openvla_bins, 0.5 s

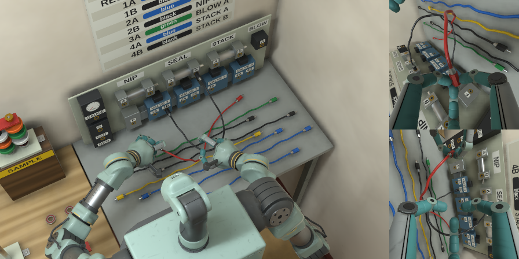R 30 49 1795, -65 -30 70, 30 -95 -13, 29, tips 0 -23 132, 19 11 133, -20 11 132. L -130 50 1827, 42 -27 86, -11 93 35, 11, tips 0 18 132, 10 -7 131, -9 -6 131. Base. Camera 1761, -1 -51 -86

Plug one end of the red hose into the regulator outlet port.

98 146 109 158 98 90 53 128 128 128 128 128 128 128 128 128 128 128 128 128 128 128 0 128 128 128 128 128 128 128 128 128 128 128 128
